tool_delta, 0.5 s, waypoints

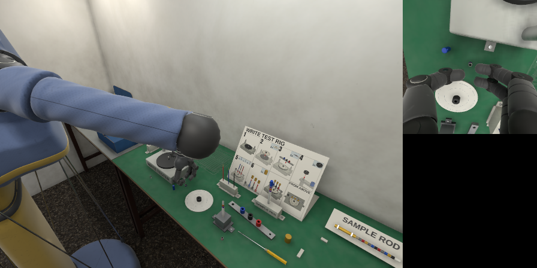R -123 810 865, 0 100 -1, 63 1 78, 18, tips 0 -21 158, 15 19 160, -15 19 160. Base. Camera 1653, -3 52 85, 100 5 0

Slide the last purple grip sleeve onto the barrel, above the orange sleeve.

R501500544500500500501t500500500i500500500m500500500
